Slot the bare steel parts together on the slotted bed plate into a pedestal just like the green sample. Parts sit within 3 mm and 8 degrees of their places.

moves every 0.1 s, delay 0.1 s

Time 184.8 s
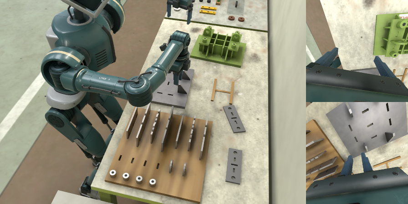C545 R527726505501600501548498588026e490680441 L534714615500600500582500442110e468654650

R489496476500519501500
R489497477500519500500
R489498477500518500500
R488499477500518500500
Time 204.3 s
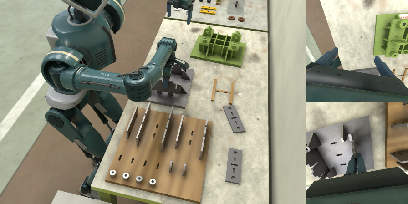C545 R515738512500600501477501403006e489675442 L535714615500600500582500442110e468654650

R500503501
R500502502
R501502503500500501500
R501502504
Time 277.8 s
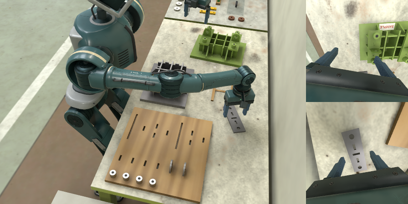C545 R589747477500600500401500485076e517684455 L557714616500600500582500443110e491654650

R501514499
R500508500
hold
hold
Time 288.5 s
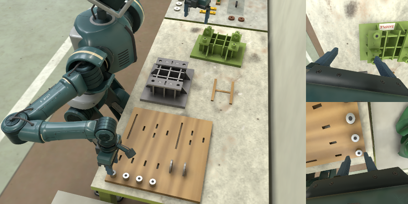C545 R466741405500600501476501403041e391696414 L557714616500600500582500443110e491654650

hold
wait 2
R502509497
R502518494
R501520495
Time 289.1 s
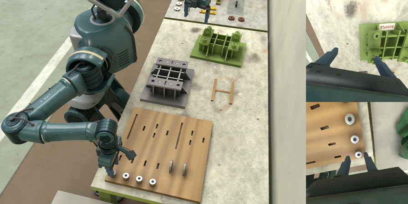C545 R466742405500600500476500403041e391696413 L557714616500600500582500443110e491654650

R501516499
R500509500
hold
R500500500
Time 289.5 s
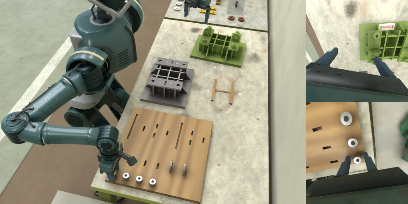C545 R466749403500600500476500403041e392695413 L557714616500600500582500443110e491654650

R500499500500500500460
hold
R500500500
hold
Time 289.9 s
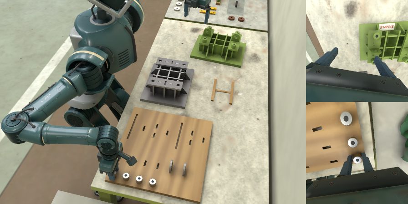C545 R466749403500600500476500403025e392695413 L557714616500600500582500443110e491654650

hold
hold
R500499500
R500492500
R500482500e501504500
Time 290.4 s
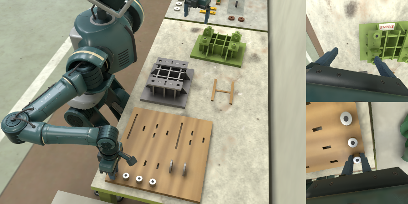C545 R466749403500600500476501403022e392695413 L557714616500600500582500443110e491654650

R501468501e502505498
R502457502e507496494
R508455511e511484489
R516459521
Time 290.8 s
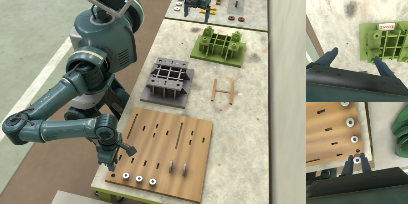C545 R467733404501600500476500403022e393695412 L557714616500600500582500443110e491654650

R524469531
R528479538
R529488543
R528494545
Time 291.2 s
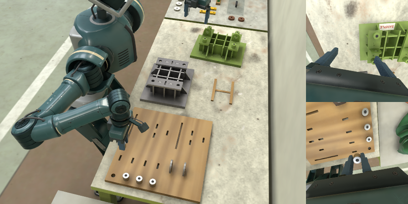C545 R477721419500600500476500403022e405689404 L557714616500600500582500443110e491654650

R528498546
R527499547
R525500548
R523500549
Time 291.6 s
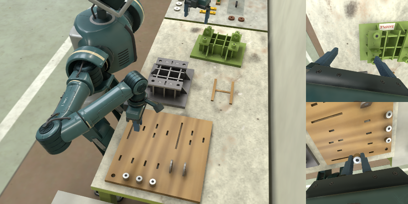C545 R489720439500600500476500403022e427685396 L557714616500600500582500443110e491654650

R523500549
R521500550e566486508
R519500550501500499500
R518500550
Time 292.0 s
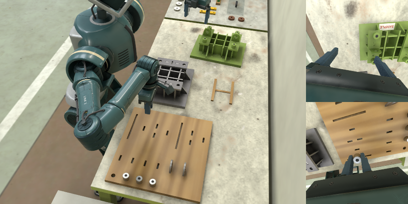C545 R498721460500600500476500403022e456680396 L557714616500600500582500443110e491654650

R517500551
R516500552
R514500552e553487538
R512500553e548486542
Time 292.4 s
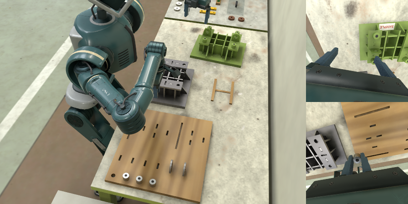C545 R505721483500600500476500403022e483675408 L557714616500600500582500443110e491654650

R511499553
R510499553
R508500553
R507500553
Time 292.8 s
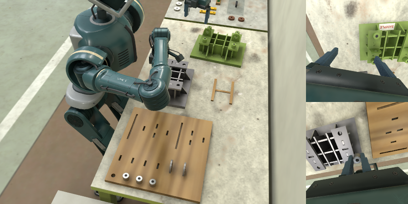C545 R509721506500600500476500403022e503670428 L557714616500600500582500443110e491654650

R506500553
R505500553
R503501554
R502502554
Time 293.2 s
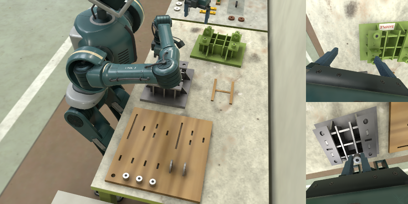C545 R510721529500600500476500403022e513668451 L557714616500600500582500443110e491654650

R501504550
R501507544
R501511531
R501512517
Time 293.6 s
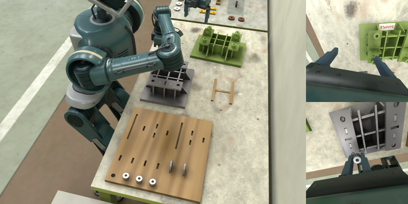C545 R510723550500600500476500403022e516667472 L557714616500600500582500443110e491654650

R501509507
R501504502
R501501500
hold
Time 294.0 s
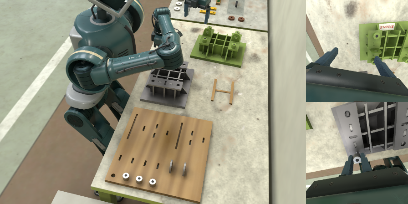C545 R510727553500600501476501403022e517669477 L557714616500600500582500443110e491654650

hold
hold
R500500500
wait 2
R500501500
R499503500499499500500
R499505499
R500506499
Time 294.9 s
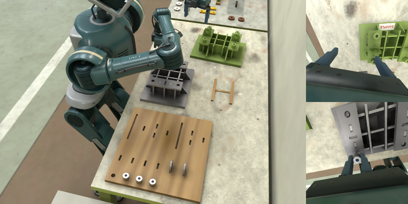C545 R510727552500600501476501403022e517669477 L557714616500600500582500443110e491654650

R500506499
R500505500
R500505500
R500505500
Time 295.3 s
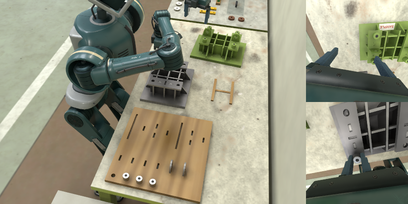C545 R510730552500600500477500403022e517670477 L557714616500600500582500443110e491654650

R500504500
R500503500
R500504500
hold
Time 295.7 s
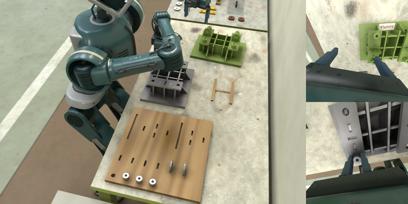C545 R510732552500600500477500403022e517671477 L557714616500600500582500443110e491654650

hold
R500500500
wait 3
R500500500500500500512
hold
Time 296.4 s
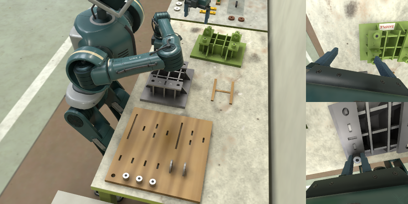C545 R510732552500600500477500403022e517671477 L557714616500600500582500443110e491654650

hold
hold
R500500500500500500506
R500490499
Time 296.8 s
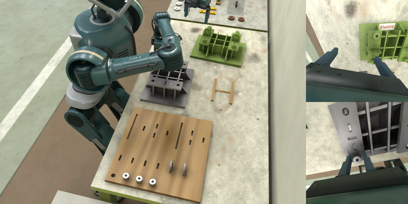C545 R510732552500600500477500403034e517671477 L557714616500600500582500443110e491654650

R500477498
R500475483
R500482462
R500491448
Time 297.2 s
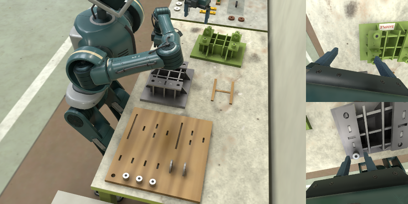C545 R510725549500600500477500403040e517668474 L557714616500600500582500443110e491654650

R499498445
R497502445
R497504445
R496506445
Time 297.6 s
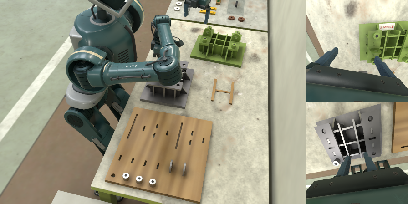C545 R510722526501600501477501403040e513668451 L557714616500600500582500443110e491654650

R495506445
R494506445
R493506445
R492506445
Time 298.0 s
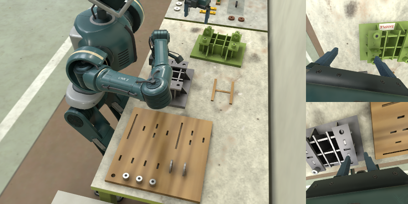C545 R508725503501600501477501403040e503671427 L557714616500600500582500443110e491654650

R492505446
R490506445
R489506446
R488505447
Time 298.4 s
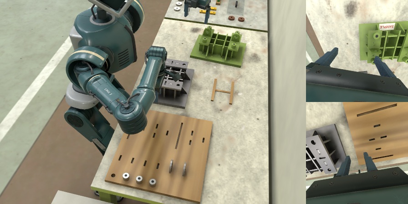C545 R505727479501600501477501403040e482677407 L557714616500600500582500443110e491654650

R488505447
R487505447
R485506447
R484506447
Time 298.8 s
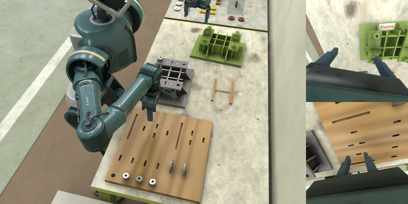C545 R500729458501600501477501403040e454683396 L557714616500600500582500443110e491654650

R484505447
R483505448
R482505449
R480506449
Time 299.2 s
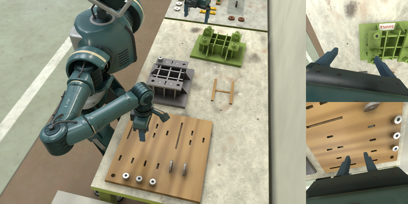C545 R492732433501600501477501403040e426686396 L557714616500600500582500443110e491654650

R480507449e461506513 Le500500500
R480509453e468507513
R481511457e475504512
R484512466
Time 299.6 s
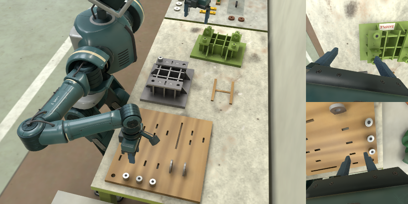C545 R485734413501600501477501403040e409688402 L557714616500600500582500443110e491654650

R490513478
R496510489
R499506496
hold
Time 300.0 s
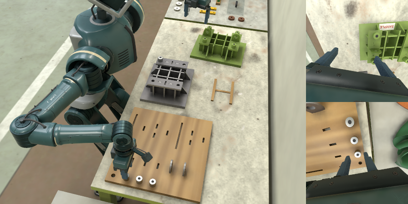C545 R479740400501600500477500403040e403688405 L557714616500600500582500443110e491654650

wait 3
R500500500
hold
hold
R499510501500501500500
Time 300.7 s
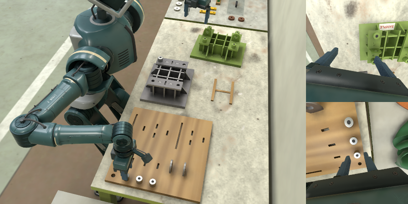C545 R479741400501600500477500403040e403688405 L557714616500600500582500443110e491654650

R498519502500501501500
R498520501
R500516500
R500509500
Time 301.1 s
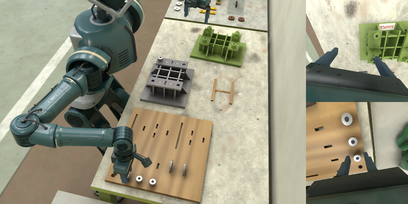C545 R478748401500600500476500403040e403688405 L557714616500600500582500443110e491654650

R500503500
hold
R500500500500500500460
hold
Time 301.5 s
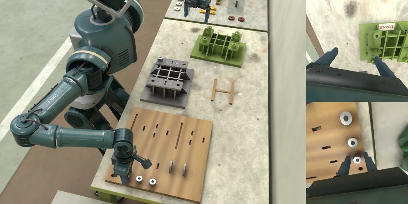C545 R478749401500600500476500403040e403687404 L557714616500600500582500443110e491654650

hold
hold
hold
hold
R500498500
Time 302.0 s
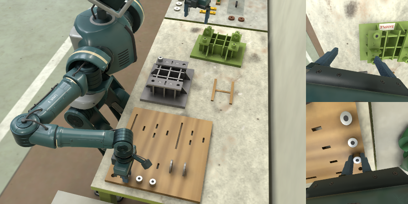C545 R478749401500600500476500403022e403687404 L557714616500600500582500443110e491654650

R500491500
R500480500
R501466501e500505500
R502455505
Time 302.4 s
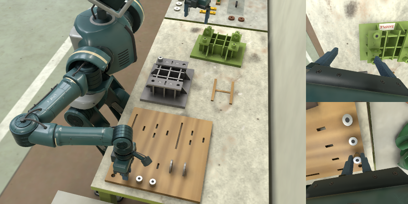C545 R478743401500600500476500403022e403687405 L557714616500600500582500443110e491654650

R507453516
R512459529
R517470540
R521481547
